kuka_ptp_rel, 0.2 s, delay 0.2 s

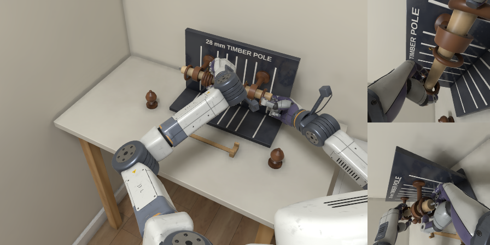R joints 68 4 -66 70 46 -29 130, 688 210 172, 11 99 2, 86 -8 -50, 32, tips 16 15 108, 16 78 108, 6 44 63, -10 42 57, -22 42 51. L joints 64 45 -49 94 12 -77 20, 710 377 179, 34 61 -72, -93 11 -34, 34, tips 15 -13 125, 15 -81 126, 6 -43 71, -9 -41 64, -22 -40 57. Torso joints 635. Base. Camera -138 130 866, 65 28 -71, 38 -93 -2

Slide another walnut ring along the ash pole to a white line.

R: PTP_REL {A1 -0.07, A2 0.19, A3 0.05, A4 0.25, A5 -0.01, A6 -0.07, A7 0.00}
R: GRIP(33.2)
R: SET_thumb({thumb_x -1.0, thumb_y -4.0, thumb_z 2.9})
R: SET_index({index_x -1.9, index_y 4.0, index_z 4.0})
L: GRIP(31.5)
